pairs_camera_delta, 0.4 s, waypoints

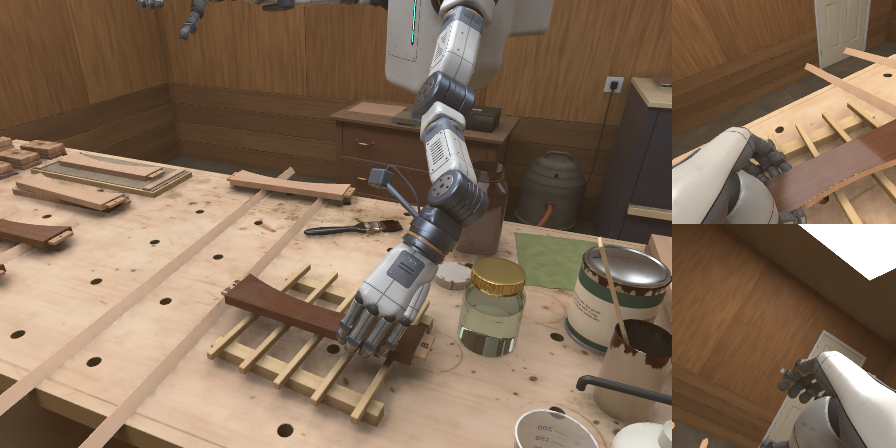R -265 -334 773, -21 92 -32, -33 -37 -87, 54, tips 15 12 124, 21 81 125, 4 81 126, -12 82 122, -27 84 109. L 28 143 659, -35 74 58, 49 -38 78, 39, tips 15 -18 124, 20 -72 126, 4 -71 125, -13 -71 122, -28 -69 109. Camera 491, 0 -88 -47

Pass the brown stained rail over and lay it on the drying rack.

R: position x=+0 y=+0 z=-1 grip=+1 thumb thumb_x=+0 thumb_y=+0 thumb_z=+0 index index_x=+0 index_y=+1 index_z=+0 middle middle_x=+0 middle_y=+0 middle_z=+0 ring ring_x=+0 ring_y=+0 ring_z=+0 little little_x=-1 little_y=+0 little_z=+0 | L: position x=+0 y=+7 z=+4 rotation rx=+0.2 ry=+0.0 rz=+0.1 grip=-15 thumb thumb_x=-2 thumb_y=-35 thumb_z=-11 index index_x=+0 index_y=+17 index_z=-5 middle middle_x=+0 middle_y=+8 middle_z=-2 ring ring_x=+0 ring_y=+4 ring_z=-1 little little_x=+1 little_y=+3 little_z=+0
